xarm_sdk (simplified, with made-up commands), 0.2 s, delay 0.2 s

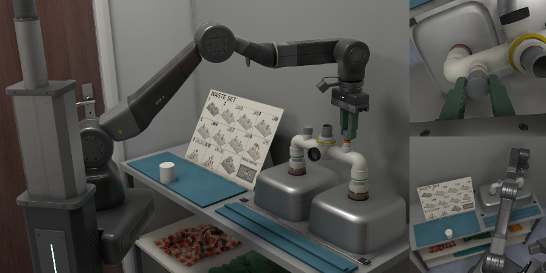R 263 -688 291, 0 0 -100, 81 58 0, 27. Base. Camera -1184 -648 781, 91 24 -33, 24 -97 -5
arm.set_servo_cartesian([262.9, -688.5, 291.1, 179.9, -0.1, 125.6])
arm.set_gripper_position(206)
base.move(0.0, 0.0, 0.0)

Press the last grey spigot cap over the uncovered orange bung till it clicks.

arm.set_servo_cartesian([263.4, -687.8, 285.6, 179.9, -0.1, 125.6])
arm.set_gripper_position(120)
base.move(0.0, -0.1, 0.0)
